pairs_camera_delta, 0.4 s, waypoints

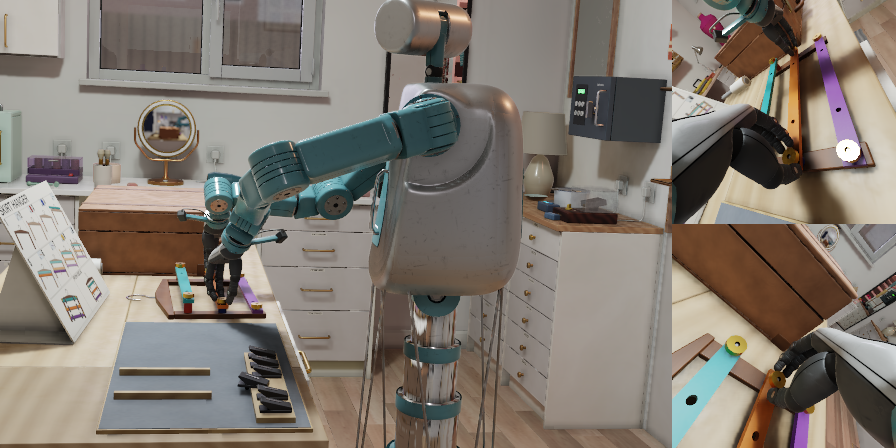R -316 108 2337, -5 99 15, -10 -16 98, 25, tips 14 27 124, 24 66 125, 6 69 126. L -246 159 2031, -5 99 14, 66 14 -74, 26, tips 16 -27 124, 24 -68 125, 6 -68 125. Base. Camera 530, 5 -99 -15

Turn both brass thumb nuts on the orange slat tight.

R: rotation rx=+0.0 ry=-0.2 rz=+0.0 grip=+9 thumb thumb_x=+1 thumb_y=-5 thumb_z=+0 index index_x=+0 index_y=+6 index_z=+0 middle middle_x=+0 middle_y=+2 middle_z=+0 | L: position x=-2 y=+0 z=+0 rotation rx=+0.7 ry=-9.2 rz=-0.9 grip=+7 thumb thumb_x=+0 thumb_y=+4 thumb_z=+0 index index_x=+0 index_y=-3 index_z=+1 middle middle_x=+0 middle_y=-3 middle_z=+0 | base forward=+0 left=-1 turn_left=+0.0
